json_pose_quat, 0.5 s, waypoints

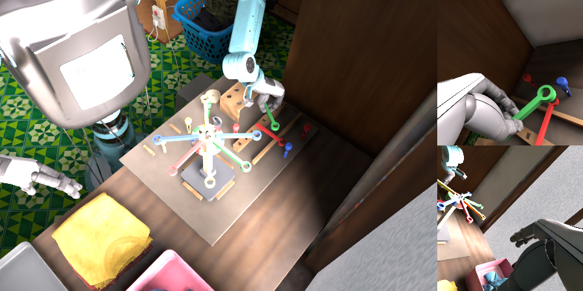R 447 -282 353, 26 22 -94, 72 61 34, 96, tips 15 -12 123, 21 106 124, 4 106 125. L 515 331 156, 0 -1 -100, -44 -90 1, 5, tips 15 -36 124, 21 -56 126, 4 -56 125. Base. Camera 879 -238 991, -37 37 -85, 68 73 2
{"right": {"position": [0.447, -0.282, 0.353], "rotation": [0.074, 0.415, 0.893, 0.157], "gripper": 0.096, "thumb": [0.015, -0.012, 0.123], "index": [0.021, 0.106, 0.124], "middle": [0.004, 0.106, 0.125]}, "left": {"position": [0.515, 0.331, 0.156], "rotation": [0.004, 0.974, -0.226, 0.002], "gripper": 0.005, "thumb": [0.015, -0.036, 0.124], "index": [0.021, -0.056, 0.126], "middle": [0.004, -0.056, 0.125]}, "base": [0.000, 0.000, 0.000]}

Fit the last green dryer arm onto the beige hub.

{"right": {"rotation": [0.074, 0.415, 0.893, 0.156]}, "left": {"position": [0.493, 0.267, 0.235], "rotation": [0.004, 0.776, -0.631, 0.000], "gripper": 0.000, "thumb": [0.017, -0.052, 0.119], "index": [0.020, -0.045, 0.121], "middle": [0.004, -0.052, 0.123]}}
